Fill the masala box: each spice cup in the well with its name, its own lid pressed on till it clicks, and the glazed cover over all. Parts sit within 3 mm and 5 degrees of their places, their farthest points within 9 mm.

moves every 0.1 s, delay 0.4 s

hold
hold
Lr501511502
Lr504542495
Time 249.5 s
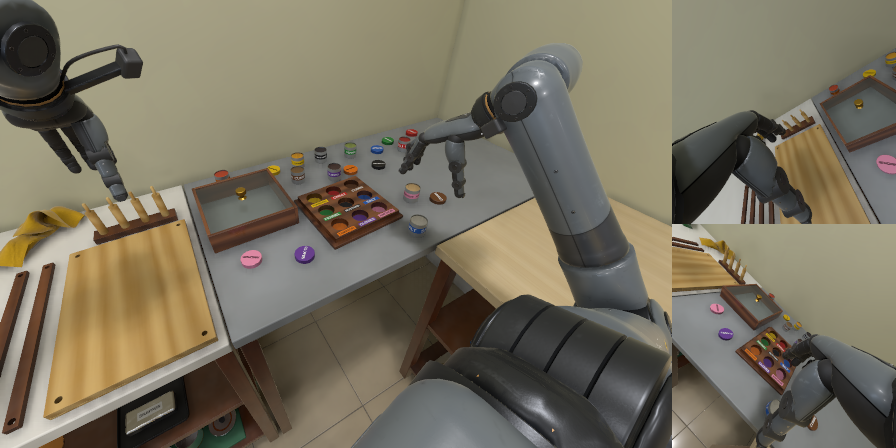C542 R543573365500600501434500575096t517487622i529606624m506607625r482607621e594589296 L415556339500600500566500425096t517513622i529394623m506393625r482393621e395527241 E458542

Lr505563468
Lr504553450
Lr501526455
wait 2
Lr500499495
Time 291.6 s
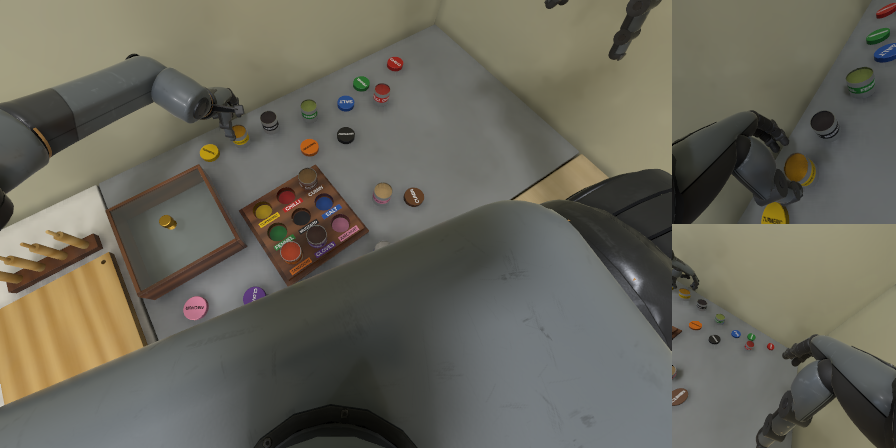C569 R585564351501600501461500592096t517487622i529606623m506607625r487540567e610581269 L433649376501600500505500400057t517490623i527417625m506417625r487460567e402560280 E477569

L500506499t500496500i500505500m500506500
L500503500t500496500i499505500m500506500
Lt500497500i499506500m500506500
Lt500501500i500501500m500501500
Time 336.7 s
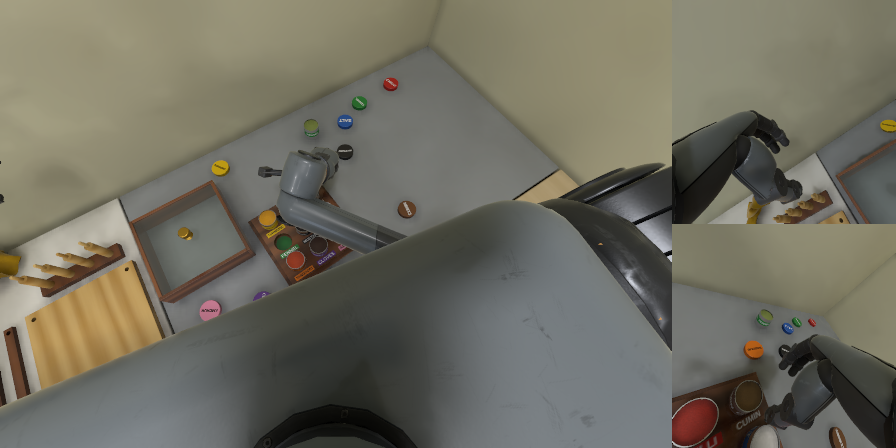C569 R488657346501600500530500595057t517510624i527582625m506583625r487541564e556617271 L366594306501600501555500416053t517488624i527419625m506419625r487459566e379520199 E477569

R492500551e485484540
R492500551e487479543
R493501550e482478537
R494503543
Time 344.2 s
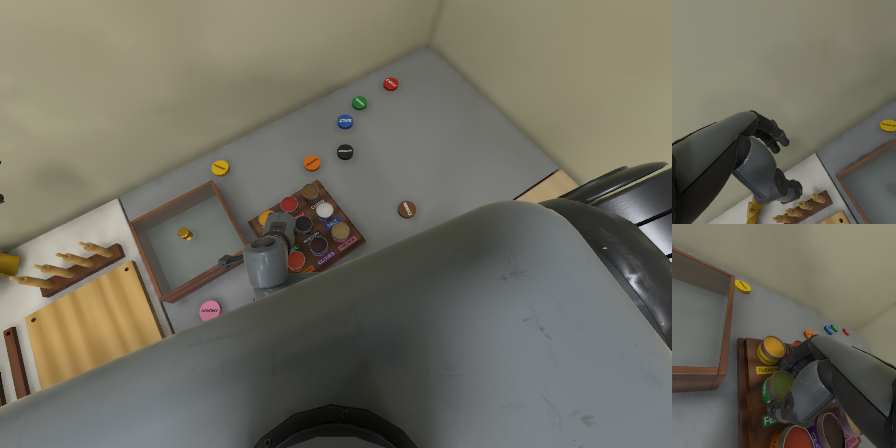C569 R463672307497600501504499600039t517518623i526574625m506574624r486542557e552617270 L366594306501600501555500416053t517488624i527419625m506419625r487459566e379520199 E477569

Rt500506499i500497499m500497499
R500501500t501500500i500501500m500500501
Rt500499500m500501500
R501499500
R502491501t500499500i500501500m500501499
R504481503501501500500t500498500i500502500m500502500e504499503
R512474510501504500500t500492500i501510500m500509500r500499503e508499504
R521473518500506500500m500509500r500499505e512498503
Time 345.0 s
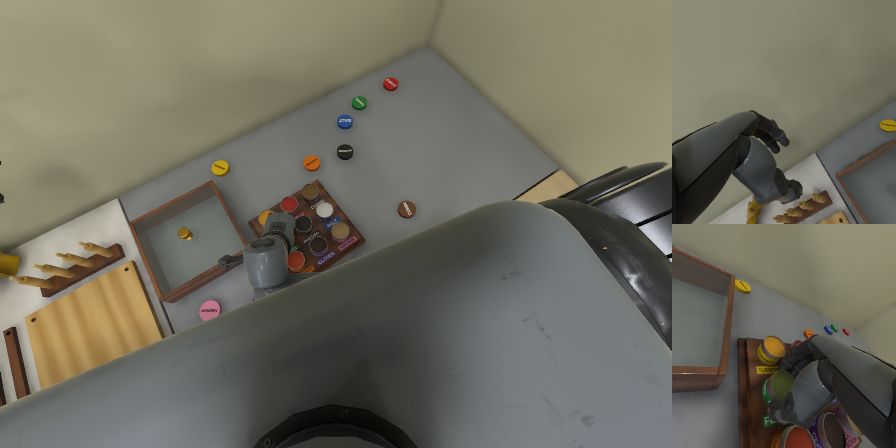C569 R463672307497600501504499600042t517516623i526575625m506575625r486542557e552617270 L366594306501600501555500416053t517488624i527419625m506419625r487459566e379520199 E477569

R531480526499508499500t500495500r500499505e517497502
R537489531500511499500r500499506e520497502
R541495533500512499500r500499505e520496501
R542499531500513499500e520496499
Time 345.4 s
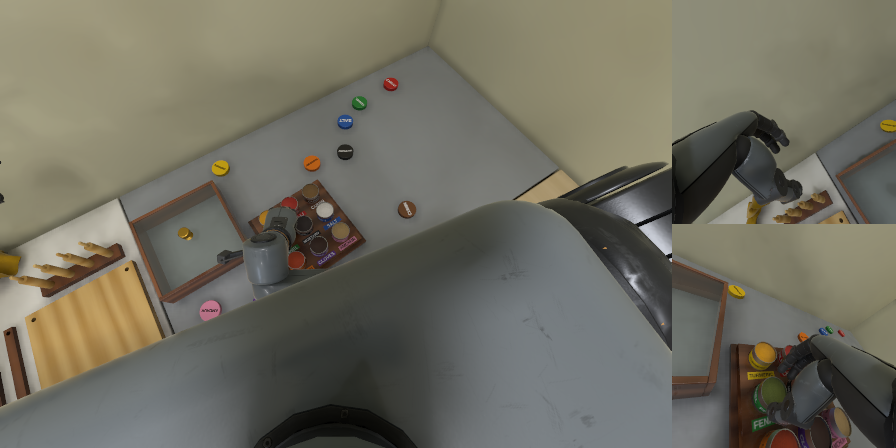C569 R467663310497600502508498600052t517512623i527580625m506580625r487542558e556616271 L366594306501600501555500416053t517488624i527419625m506419625r487459566e379520199 E477569

R545500526500514499500r500500502e521495497
R548500522500515499500e522495494
R550500517501515499500r500500501e523494490
R551501512501515499500e523493487
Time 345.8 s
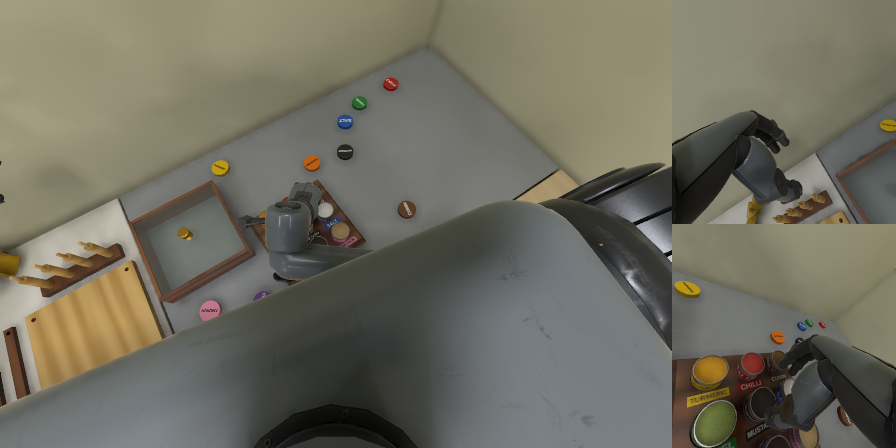C569 R483659323498600501524499597060t517509623i527585625m506584624r487540565e565615271 L366594306501600501555500416053t517488624i527419625m506419625r487459566e379520199 E477569

R552501507500515499500e523492485
R552500504500514499500e523491483
R552500501500514499500e523489482
R552501499500514499500e522487481
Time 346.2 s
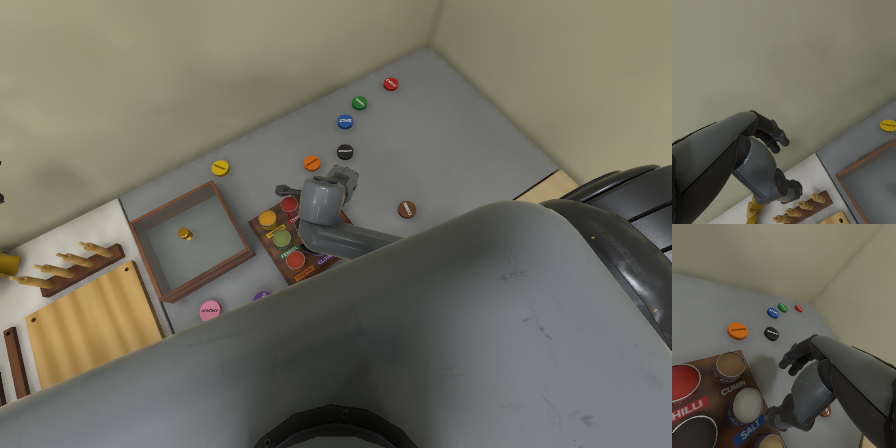C569 R504658332499600502545499589060t517509623i527585625m506585624r487540566e575612267 L366594306501600501555500416053t517488624i527419625m506419625r487459566e379520199 E477569

R552504498500512499500e521487481
R549508498500511499500e519487482
R540515498500509499500
R528520499500507499500
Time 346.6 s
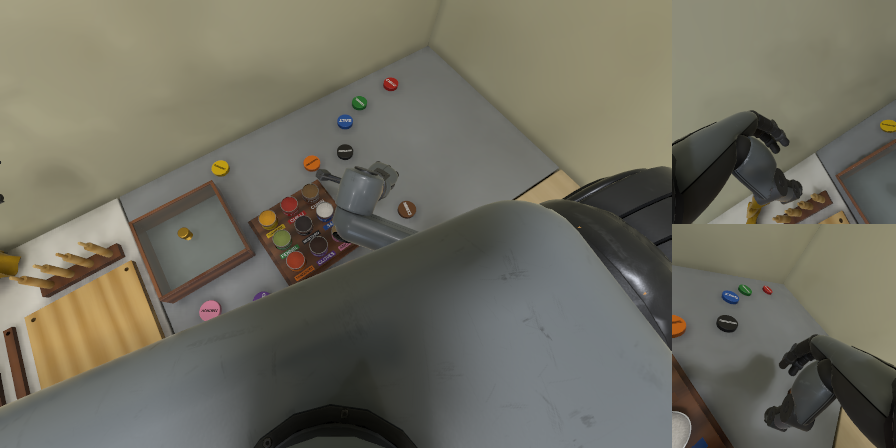C569 R527658334500600502563499578060t517509623i527585625m506585624r487540567e585607259 L366594306501600501555500416053t517488624i527419625m506419625r487459566e379520199 E477569

R516520499
R506517500500502500500
R502512500
R500507500
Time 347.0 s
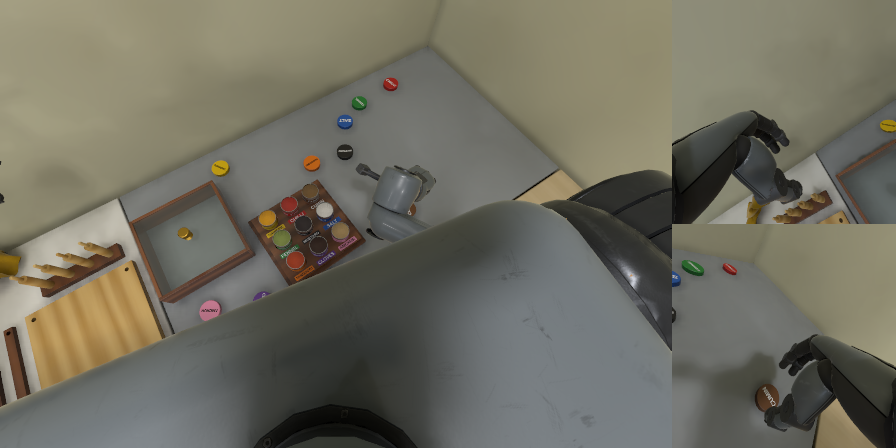C569 R546663333501600501574498568060t517509623i527585625m506585624r487540567e591603253 L366594306501600501555500416053t517488624i527419625m506419625r487459566e379520199 E477569

R500503500
R500501500
hold
hold
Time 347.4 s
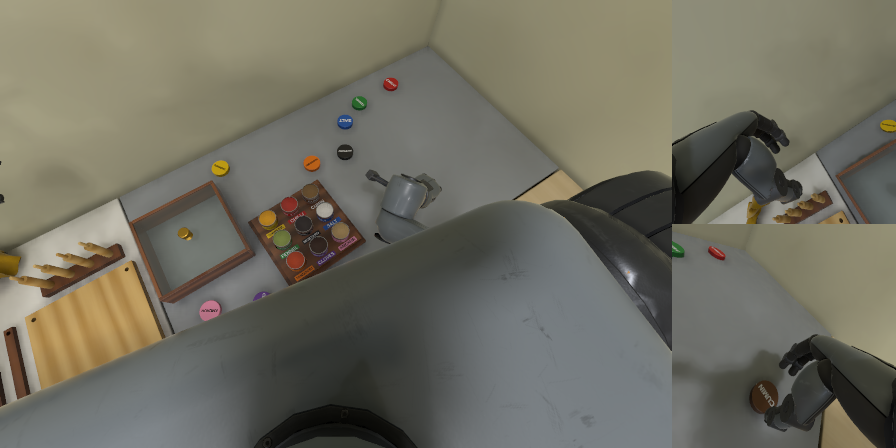C569 R549670333501600501576498565060t517509623i527585625m506585624r487540567e590603252 L366594306501600501555500416053t517488624i527419625m506419625r487459566e379520199 E477569

R499509500
R498518500
R498519500e497503505
R499516499
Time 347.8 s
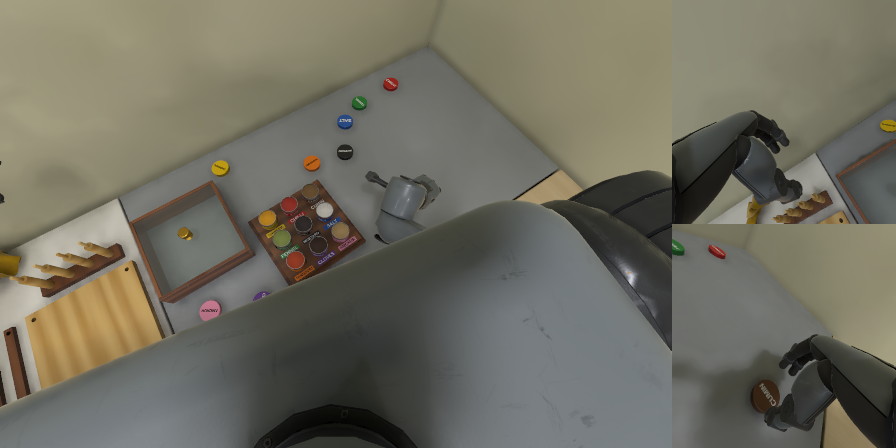C569 R549670333501600501576498565060t517509623i527585625m506585624r487540567e590603252 L366594306501600501555500416053t517488624i527419625m506419625r487459566e379520199 E477569

R500510500
R500503500
hold
hold
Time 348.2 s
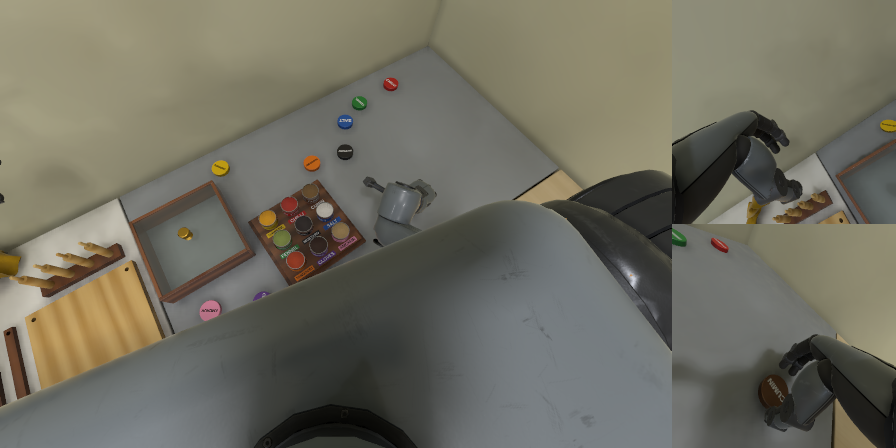C569 R548678333501600501576498565060t517509623i527585625m506585624r487540567e589605254 L366594306501600501555500416053t517488624i527419625m506419625r487459566e379520199 E477569

R500501500
R500503500
R500505500
R500505500
R500505500
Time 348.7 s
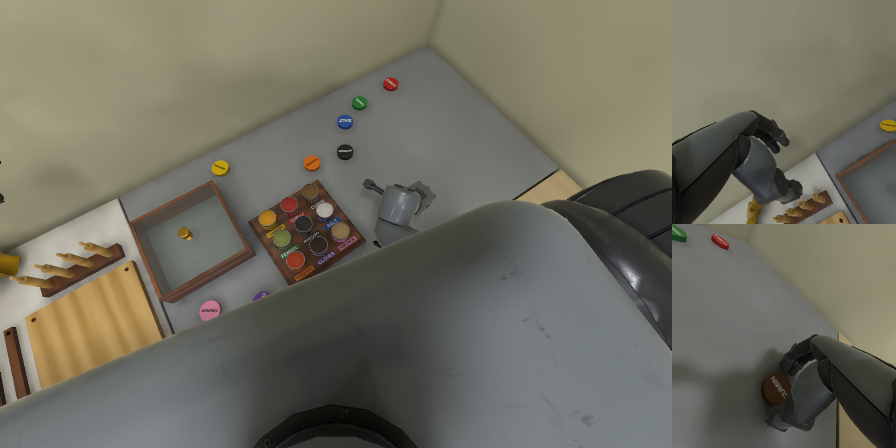C569 R548679333501600501576498565060t517509623i527585625m506585624r487540567e588605254 L366594306501600501555500416053t517488624i527419625m506419625r487459566e379520199 E477569

R500505500
R500500500
Rt501501501
hold
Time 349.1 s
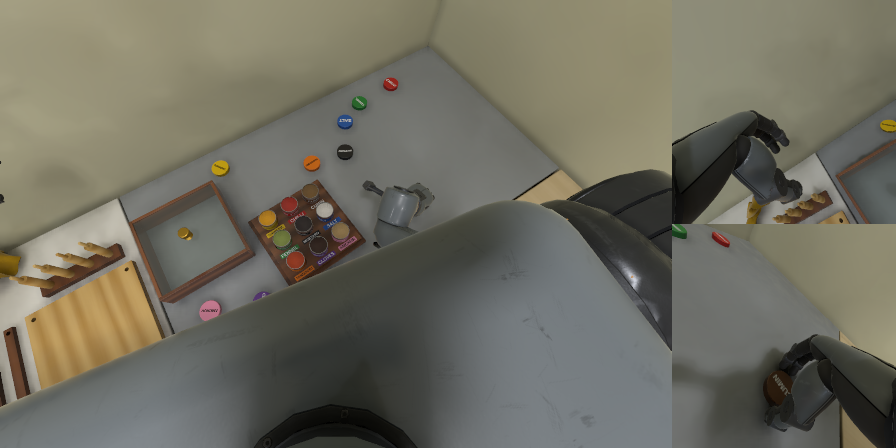C569 R548681333501600501576498565060t517509623i527585625m506585624r487540567e588605254 L366594306501600501555500416053t517488624i527419625m506419625r487459566e379520199 E477569

hold
hold
hold
Rt501500500
